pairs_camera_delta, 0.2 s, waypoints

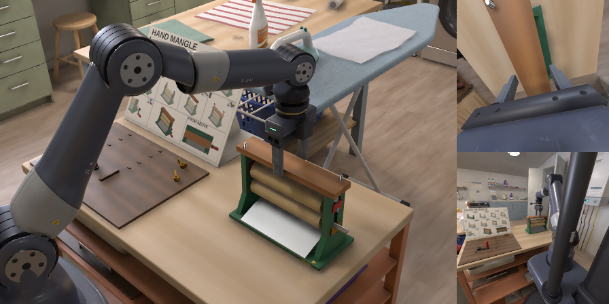R 132 21 1183, 4 84 55, 71 -41 58, 68. Base. Camera 860, -4 -84 -55

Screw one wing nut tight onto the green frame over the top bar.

position x=+0 y=-4 z=-2 | base forward=+0 left=+0 turn_left=+0.0
